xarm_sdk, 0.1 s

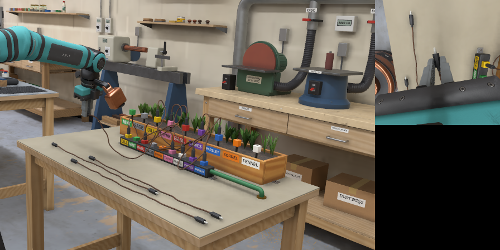R 751 208 155, 11 24 -96, 99 3 12, 13. Camera -398 -1068 505, 81 55 -22, 57 -82 6
arm.set_servo_cartesian([750.5, 208.5, 154.8, 172.8, -13.6, 93.3])
arm.set_gripper_position(97)

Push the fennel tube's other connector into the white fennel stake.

arm.set_servo_cartesian([762.4, 150.5, 191.5, 167.1, -5.8, 101.3])
arm.set_gripper_position(0)
